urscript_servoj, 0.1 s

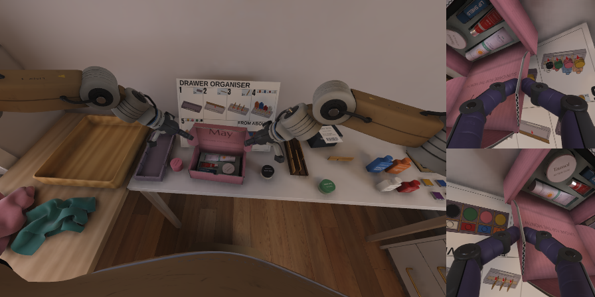R joints 78 22 -83 94 -61 -25 36, 484 -54 155, 39 38 -84, -48 86 17, 0, tips 0 -7 145, 0 6 146. L joints 94 42 -109 100 -41 -5 25, 493 182 155, 36 -41 -84, 55 82 -17, 0, tips 0 7 145, 0 -6 146. Torso joints 551. Base. Head 6 52. Camera 94 9 613, 61 6 -79, 10 -99 0
servoj([1.3687, 0.3771, -1.4543, 1.6427, -1.0645, -0.4300, 0.6251]) # right
rq_move(255) # right
set_thumb([0.000, -0.007, 0.145]) # right
set_index([0.000, 0.006, 0.146]) # right
servoj([1.6435, 0.7297, -1.8951, 1.7374, -0.7126, -0.0840, 0.4318]) # left
rq_move(255) # left
set_thumb([0.000, 0.007, 0.145]) # left
set_index([0.000, -0.006, 0.146]) # left
set_torso([0.551])
set_base([0.000, 0.000, 0.0000])
set_head([0.1036, 0.9061])

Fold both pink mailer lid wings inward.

servoj([1.3236, 0.3415, -1.4236, 1.6672, -1.0715, -0.5392, 0.8461]) # right
rq_move(254) # right
set_thumb([0.000, 0.007, 0.137]) # right
set_index([0.000, -0.015, 0.134]) # right
servoj([1.5948, 0.7304, -1.8479, 1.8052, -0.7057, -0.2057, 0.6515]) # left
set_thumb([0.000, -0.007, 0.138]) # left
set_index([0.000, 0.016, 0.134]) # left
set_base([0.000, 0.000, -0.0002])
set_head([0.1010, 0.9061])
